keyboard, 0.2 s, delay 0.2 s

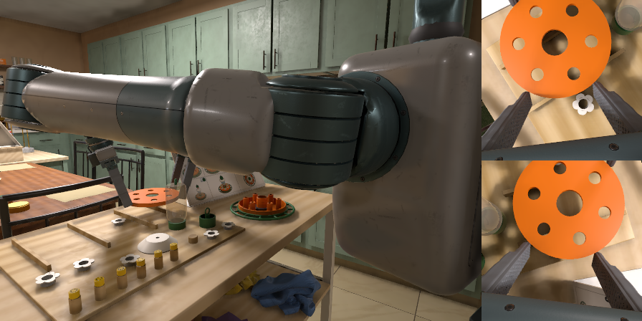R -208 259 926, -26 95 -14, -48 0 88, 97. L -352 258 848, 26 96 14, 48 0 -88, 96. Base. Camera 1154, 0 17 99, 100 0 0

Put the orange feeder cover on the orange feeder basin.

R> d23 r23 w8 x1 L> d24 r23 w7 x1
